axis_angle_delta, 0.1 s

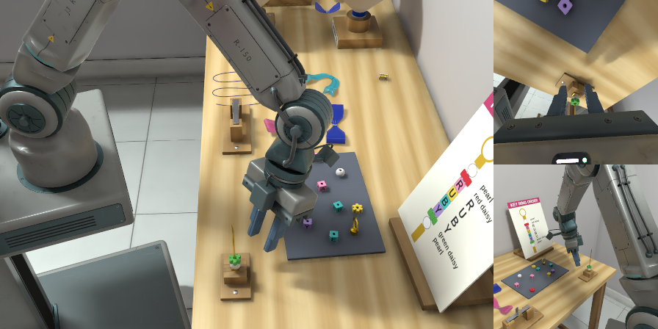R 359 -337 72, -31 -9 -95, 35 -93 -3, 30. Camera 166 -871 798, 21 68 -70, 95 -32 -2

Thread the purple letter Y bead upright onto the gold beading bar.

position: 2.2 0.9 -0.2; rotation: 0.27 -0.34 0.90 9.5
